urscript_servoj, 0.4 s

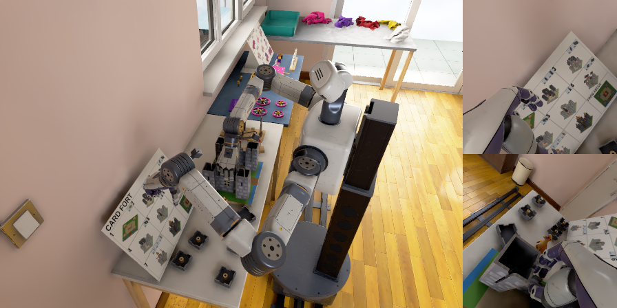R joints 102 8 -104 102 106 -42 -13, 385 148 126, 2 -4 -100, -18 98 -4, 17, tips 15 31 125, 24 63 126, 7 62 125, -10 40 66, -21 39 60. L joints 95 91 -67 105 93 -80 7, 463 479 297, 0 0 -100, -99 13 0, 74, tips 15 -3 124, 24 -91 126, 7 -91 125, -10 -40 66, -21 -39 59. Torso joints 557. Base. Camera -45 977 1060, 35 -67 -65, -90 -44 -2
servoj([1.7752, 0.1459, -1.8147, 1.7868, 1.8501, -0.7278, -0.2271]) # right
rq_move(210) # right
set_thumb([0.015, 0.031, 0.125]) # right
set_index([0.024, 0.063, 0.126]) # right
set_middle([0.007, 0.062, 0.125]) # right
set_ring([-0.010, 0.040, 0.066]) # right
set_little([-0.021, 0.039, 0.060]) # right
servoj([1.6558, 1.5914, -1.1748, 1.8320, 1.6179, -1.3919, 0.1241]) # left
rq_move(59) # left
set_thumb([0.015, -0.003, 0.124]) # left
set_index([0.024, -0.091, 0.126]) # left
set_middle([0.007, -0.091, 0.125]) # left
set_ring([-0.010, -0.040, 0.066]) # left
set_little([-0.021, -0.039, 0.059]) # left
set_torso([0.557])
set_base([0.000, 0.000, 0.0000])

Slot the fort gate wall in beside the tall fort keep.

servoj([1.8810, 0.1664, -1.6991, 1.7675, 1.9923, -0.8497, -0.2526]) # right
rq_move(209) # right
set_thumb([0.015, 0.030, 0.125]) # right
set_ring([-0.010, 0.040, 0.065]) # right
set_little([-0.021, 0.039, 0.059]) # right
servoj([1.6541, 1.5930, -1.1766, 1.8333, 1.6177, -1.3884, 0.1239]) # left
set_thumb([0.015, -0.002, 0.124]) # left
set_index([0.023, -0.091, 0.126]) # left
set_torso([0.558])
set_base([0.000, 0.000, 0.0001])
